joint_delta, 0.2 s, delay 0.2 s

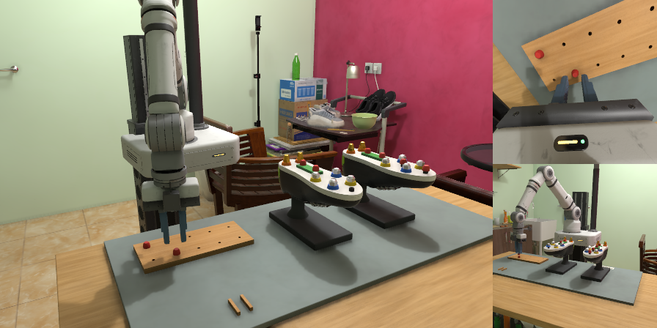R joints 21 42 106 0 33 -2, 549 -188 67, -1 1 -100, 33 94 0, 23. Torso joints 541. Base. Camera 1236 -423 445, -82 49 -30, 52 85 -2

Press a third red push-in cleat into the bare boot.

R500510499498491502500 B500500500
